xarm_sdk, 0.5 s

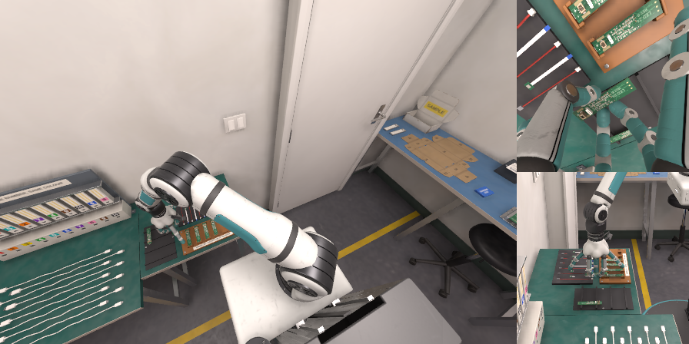R 513 405 865, 0 1 -100, -5 100 1, 18, tips 0 -18 147, 107 -34 135, 10 13 147, -9 14 147, -101 -33 138. Base. Camera 12 159 1731, 58 -26 -77, -40 -92 0
arm.set_servo_cartesian([512.7, 405.4, 865.1, 179.7, 0.1, -177.1])
arm.set_gripper_position(95)
arm.move_thumb(0.0, -17.7, 147.0)
arm.move_index(106.8, -34.5, 134.8)
arm.move_middle(9.7, 13.0, 146.6)
arm.move_ring(-9.3, 13.8, 146.9)
arm.move_little(-101.0, -32.7, 138.3)
base.move(0.0, 0.0, 0.0)

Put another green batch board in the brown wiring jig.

arm.set_servo_cartesian([473.1, 270.0, 865.0, 180.0, -0.3, -178.6])
arm.set_gripper_position(16)
arm.move_thumb(0.0, -13.3, 145.0)
arm.move_index(106.9, -34.4, 134.7)
arm.move_middle(9.2, 9.6, 145.1)
arm.move_ring(-9.3, 9.8, 145.9)
arm.move_little(-101.1, -32.7, 138.2)
base.move(0.0, -0.1, 0.0)
